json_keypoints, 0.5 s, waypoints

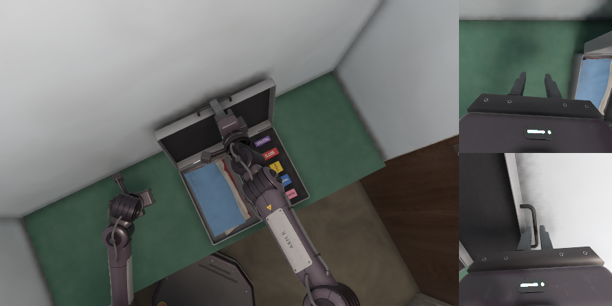R 707 215 1169, 58 70 -43, 27 32 91, 17. L 388 349 943, 13 12 -98, 70 -71 0, 39. Base. Camera 450 61 2110, 16 7 -98, 40 -91 0
{"right": {"points": [637.8, 131.5, 1220.1, 702.2, 209.1, 1152.5, 712.3, 221.0, 1185.7]}, "left": {"points": [372.9, 333.9, 1061.2, 408.9, 327.7, 943.1, 367.5, 369.5, 943.0]}, "base": [0.0, 0.0, 0.000]}

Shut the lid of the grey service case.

{"right": {"points": [648.0, 143.6, 1212.2, 712.5, 221.1, 1144.6, 722.6, 233.0, 1177.8]}, "left": {"points": [372.7, 333.8, 1061.2, 408.7, 327.6, 943.2, 367.2, 369.4, 943.0]}, "base": [0.1, -0.1, 0.000]}
